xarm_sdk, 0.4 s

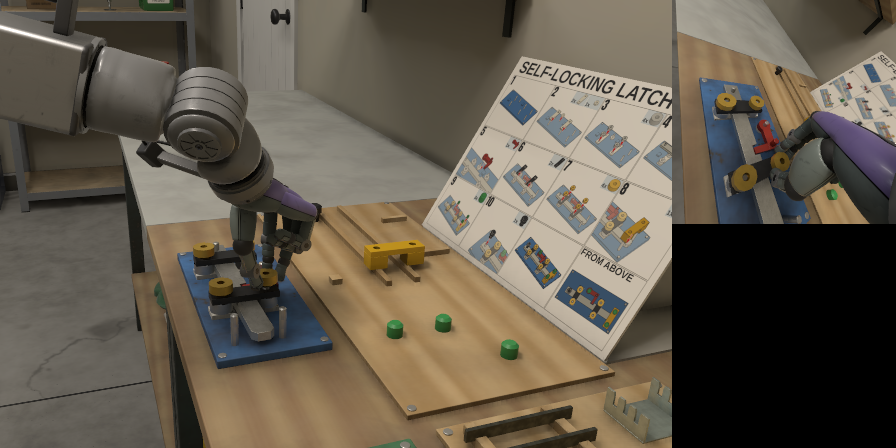R 377 549 49, -1 -1 -100, -23 97 -1, 19, tips 14 30 122, 23 64 123, 6 64 123, -8 29 64, -17 31 56. Base. Camera 919 89 376, -64 68 -35, 72 69 3
arm.set_servo_cartesian([377.3, 548.6, 49.2, -179.4, -0.6, -166.4])
arm.set_gripper_position(173)
arm.move_thumb(14.1, 29.9, 121.6)
arm.move_index(23.3, 63.7, 123.0)
arm.move_middle(6.0, 64.0, 123.1)
arm.move_ring(-8.0, 28.9, 64.1)
arm.move_little(-17.0, 31.0, 56.5)
base.move(0.0, 0.0, 0.0)

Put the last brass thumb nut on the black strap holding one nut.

arm.set_servo_cartesian([376.4, 549.0, 48.8, -179.7, 0.1, -213.5])
arm.set_gripper_position(37)
arm.move_thumb(17.5, 41.1, 118.4)
arm.move_index(22.0, 56.7, 121.9)
arm.move_middle(5.8, 59.0, 120.9)
arm.move_ring(-8.6, 29.3, 62.7)
arm.move_little(-16.5, 30.9, 58.0)
base.move(0.1, -0.1, 0.0)
